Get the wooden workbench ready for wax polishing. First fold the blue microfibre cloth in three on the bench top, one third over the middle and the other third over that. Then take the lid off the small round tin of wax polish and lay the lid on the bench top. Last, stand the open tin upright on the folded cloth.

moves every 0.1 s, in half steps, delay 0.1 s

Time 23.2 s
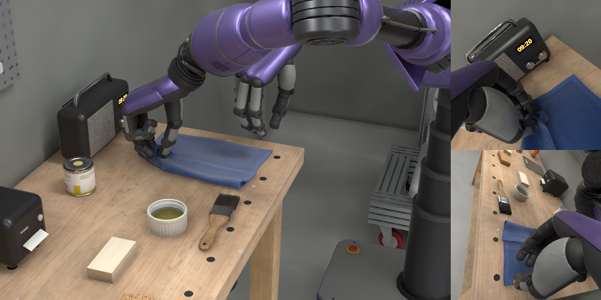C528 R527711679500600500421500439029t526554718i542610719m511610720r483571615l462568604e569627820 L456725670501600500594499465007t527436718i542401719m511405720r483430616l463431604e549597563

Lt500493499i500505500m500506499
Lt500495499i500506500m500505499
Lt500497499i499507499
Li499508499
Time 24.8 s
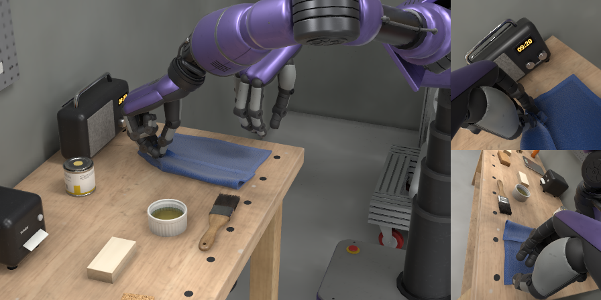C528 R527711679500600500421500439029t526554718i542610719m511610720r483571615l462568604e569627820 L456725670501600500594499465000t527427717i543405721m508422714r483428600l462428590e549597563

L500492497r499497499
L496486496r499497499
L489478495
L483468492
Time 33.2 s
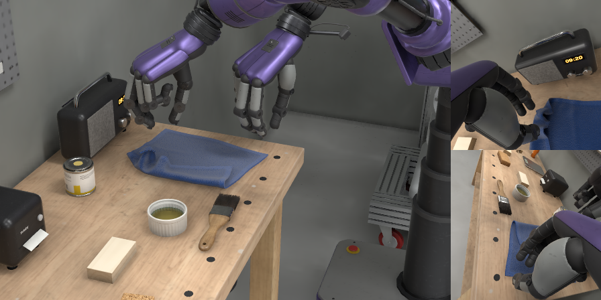C528 R527711679500600500421500439029t526554718i542610719m511610720r483571615l462568604e569626820 L460698664500600500599500515033t526448718i541388719m511388719r483430615l463431604e555581567

L480520492500526500500t500496499i500502499m500502499r500500499
L479524490501530501500t501488497i499506499m499506498r500499496l500500496
L474524489503532503500t500497499i500502500m500502499r500500499l501500500
L473526491503532503500t500494498i500504499m500504499r500499497l501500497
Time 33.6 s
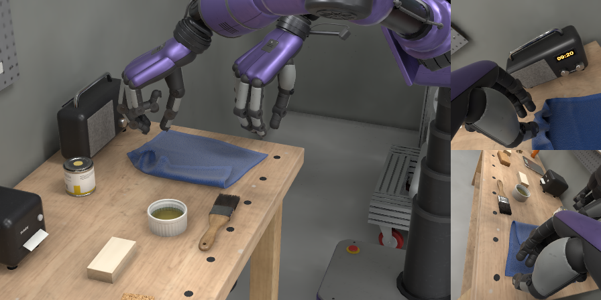C528 R527711679500600500421499439029t526554718i542610719m511610720r483571615l462568604e569626820 L456703663502600499600498496019t527440716i541394719m511394718r483429614l463431603e555586563

L473524491503532503500t499507502i501497501m500497502r500500503l500500502
L476524490504532504500m500497501
L479526490504528504500i500497501m500497501
L483530492504520504500
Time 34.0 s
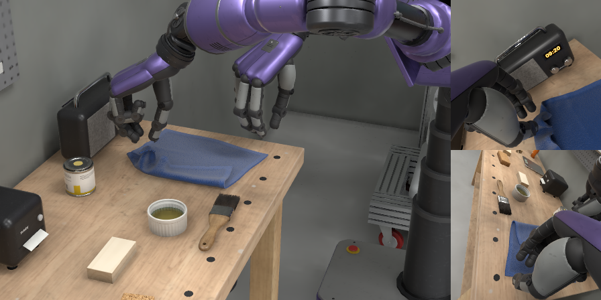C528 R527711679499600500421499439029t526554718i542610719m511610720r483571615l462568604e569626820 L449709661502600499595497470022t526442717i542393719m511394719r483429615l462431603e555593559

L489530495503510506500
L496530496501504504500
L501528496
L506522497
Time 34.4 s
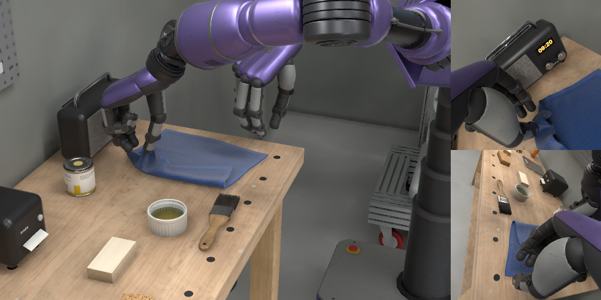C528 R527711679500600500421500439029t526554718i542610719m511610720r483571615l462568604e569626820 L446716660502600499591498459024t526443718i541393720m511393719r483429616l462431604e553597559

L504512499
L504502499
hold
hold
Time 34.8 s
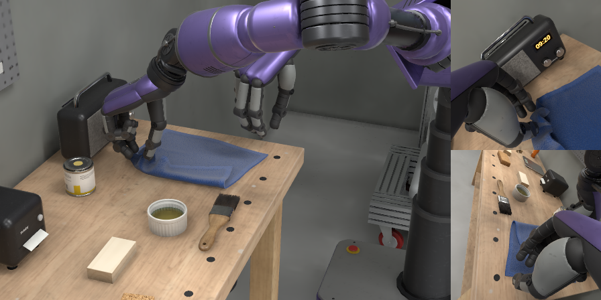C528 R527711679500600500421500439029t526554718i542610719m511610720r483571615l462568604e569626820 L446720660501600500591499459024t526443718i541393720m511393719r483429616l462431604e552598558

Lt500495500i500505500m500504500
Lt500494500m500505500
Lt500494500i500506500m500505500
Lt500495500i500506500m500505500
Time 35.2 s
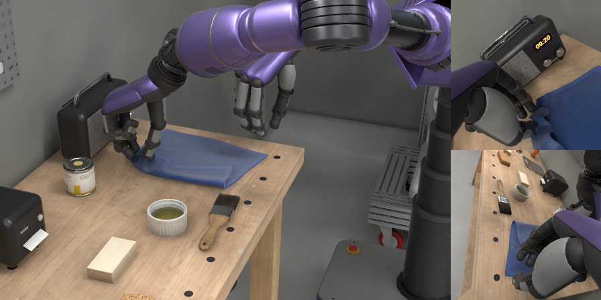C528 R527711679500600500421500439029t526554718i542610719m511610720r483571615l462568604e569626820 L446720660500600500591499460016t526439718i541397720m511397719r483429616l462431604e552599558

Lt500496500i500506500m500505500
Lt500496500i500506500m500505500
Lt500495500i500506500m500505500
Lt500495500i500507500m500505500
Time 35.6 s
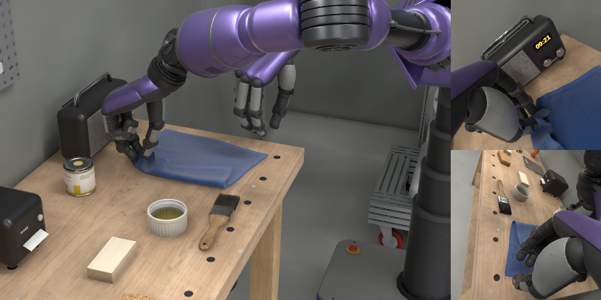C528 R527711679500600500421500439029t526554718i542610719m511610720r483571615l462568604e569626820 L446720660500600500591499460004t526434718i542404720m511403719r483429616l462431604e552599558

Lt500494500i500507499m500505500
Lt500494500i499507499m500505500
Lt500497499i499504499m500501500
Lt502480493i497513495m499508496r500500497l501500498
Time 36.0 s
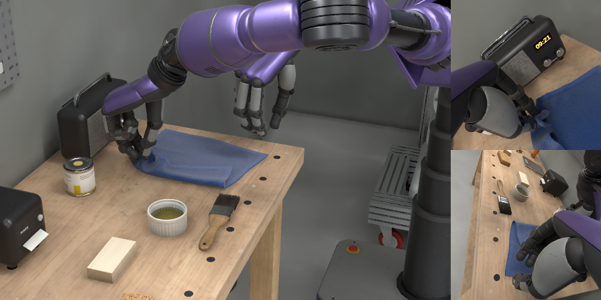C528 R527711679500600500421500439029t526554718i542610719m511610720r483571615l462568604e569626820 L446720660500600500591499460000t526431719i543408721m511409720r483429616l462431604e552599558

Lt505463485i495519492m498515492r500500495l501499495
Lt507450478i493523490m498520489r500500495
Lr500500495l501499496
Lr500499495l501499496
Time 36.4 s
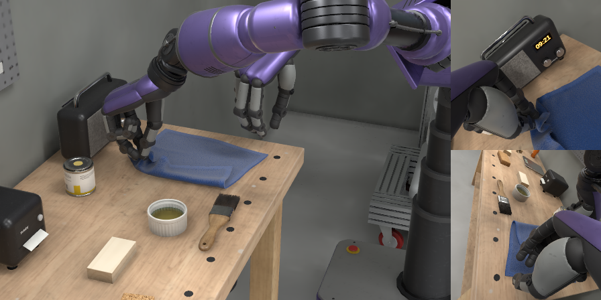C528 R527711679500600500421500439029t526554718i542610719m511610720r483571615l462568604e569626820 L446720660500600500591499460000t522429718i541416718m509413718r483429611l463431600e552599558

Lr500499495l501499496
Lr499499495l500499496
Lr499499495l500499496
Lr499499495l500499496
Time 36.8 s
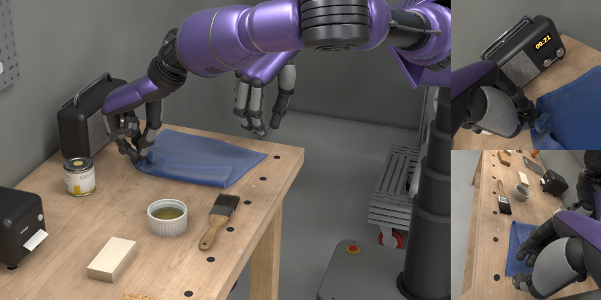C528 R527711679500600500421500439029t526554718i542610719m511610720r483571615l462568604e569626820 L446720660500600500591499460000t522426717i541414719m507413718r483429605l463429594e552599558

Lr500499496l500499496
Lt510456480i494520491m502518490r500499498l500499498
L503490497t508470487i497508496m503510493r500500502l501501502
L503484497t506498497i500492499m503491499r500501507l502504505
